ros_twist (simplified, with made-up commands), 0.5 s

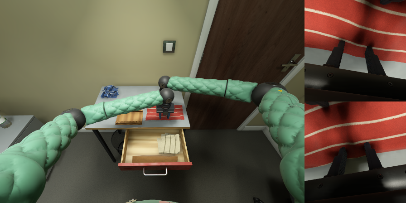R 761 -84 815, -10 0 -99, 0 100 0, 38. L 666 -84 815, 3 -1 -100, -1 -100 1, 44. Base. Head 0 46. Camera 144 -2 1516, 69 0 -72, 0 -100 0

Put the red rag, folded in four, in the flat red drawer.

right_twist: {linear: {x: -0.001, y: 0.001, z: 0.000}, angular: {x: -0.01, y: 0.00, z: 0.00}}
right_gripper: {position: 0.031}
left_twist: {linear: {x: 0.000, y: -0.001, z: -0.002}, angular: {x: 0.01, y: -0.01, z: 0.00}}
left_gripper: {position: 0.032}
cmd_vel: {linear: {x: 0.000, y: 0.000}, angular: {z: 0.000}}
head: {pan: 0.00, tilt: 0.00}
